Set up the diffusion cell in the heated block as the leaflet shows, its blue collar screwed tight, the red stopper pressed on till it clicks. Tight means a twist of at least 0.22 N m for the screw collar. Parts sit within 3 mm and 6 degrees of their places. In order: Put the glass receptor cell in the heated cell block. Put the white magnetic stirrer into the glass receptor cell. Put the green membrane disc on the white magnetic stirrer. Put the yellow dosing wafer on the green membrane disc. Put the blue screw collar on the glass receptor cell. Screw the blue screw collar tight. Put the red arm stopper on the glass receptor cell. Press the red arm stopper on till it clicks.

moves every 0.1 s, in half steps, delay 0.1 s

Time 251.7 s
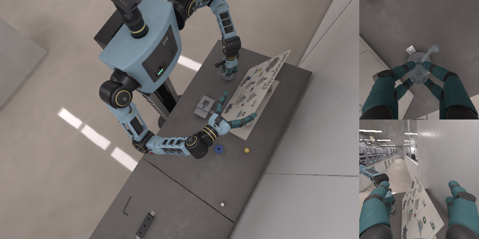C569 R527654312573507568568501427112t519434631i519566631m481566631r481434631e421687288 L532729399500600500460500592013t519514631i519485631m481484631r481515631e511660472

Lm500510496
Lt500494498
Li500508497r500490496
Lm500510497
Li500509497m500510496r500489496
Lm500511496
L498492499
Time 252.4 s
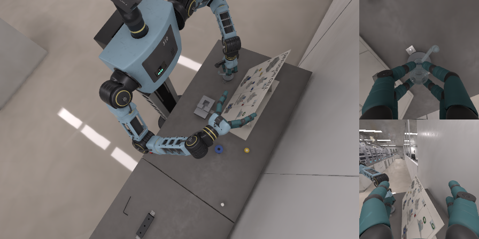C569 R527654312573507568568501427112t519434631i519566631m481566631r481434631e421687288 L532729399500600500460500592010t519513630i519486630m481485630r481513630e511660472

L497480498500498500500
L486452484500484500500
L471430467500466500500
L452426441500448500500e509550456
L438436422500436500500e521566430
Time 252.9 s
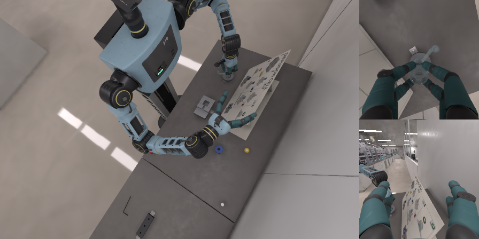C569 R527654312573507568568501427112t519434631i519566631m481566631r481434631e421687288 L530722397500600499452501588010t519513630i519487630m481486630r481513630e512661471

L429454407500432500500e531570406
L425466402500430500500e537564391
L421478400499430502500e533556381
L420488399499430502500e529544376
L420496399499430502500e521534374
